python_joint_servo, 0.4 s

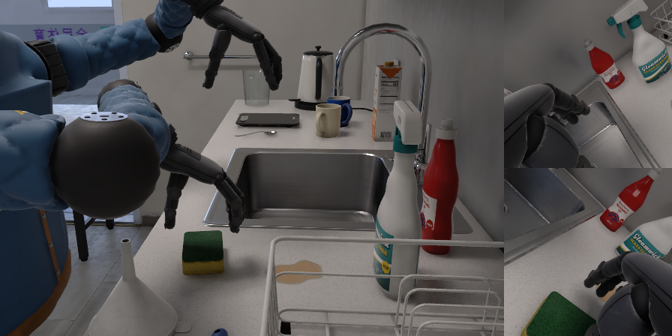R joints 92 4 -91 116 50 -97 99, 398 82 75, 0 0 -100, 98 18 0, 86, tips 17 -4 124, 28 98 125, 6 98 125, -17 98 121. L joints 110 60 -70 126 81 -97 64, 447 246 271, 0 0 -100, -100 0 0, 96, tips 17 13 122, 29 -106 123, 6 -107 125, -18 -107 121. Torso joints 355. Camera 547 -641 403, -9 95 -31, 100 9 -1
right.servo_j([1.613, 0.064, -1.592, 2.016, 0.876, -1.693, 1.734])
right.gripper.move(0.086)
right.move_thumb(0.017, -0.004, 0.124)
right.move_index(0.028, 0.098, 0.125)
right.move_middle(0.006, 0.098, 0.125)
right.move_ring(-0.017, 0.098, 0.121)
left.servo_j([1.923, 1.039, -1.221, 2.198, 1.421, -1.694, 1.117])
left.gripper.move(0.096)
left.move_thumb(0.017, 0.013, 0.122)
left.move_index(0.029, -0.106, 0.123)
left.move_middle(0.006, -0.107, 0.125)
left.move_ring(-0.018, -0.107, 0.121)
torso.move(0.355)

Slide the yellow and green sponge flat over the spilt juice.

right.servo_j([1.552, 0.042, -1.687, 1.982, 0.783, -1.639, 1.773])
right.gripper.move(0.065)
right.move_thumb(0.017, 0.007, 0.124)
right.move_index(0.027, 0.086, 0.125)
right.move_middle(0.006, 0.085, 0.125)
right.move_ring(-0.016, 0.085, 0.121)
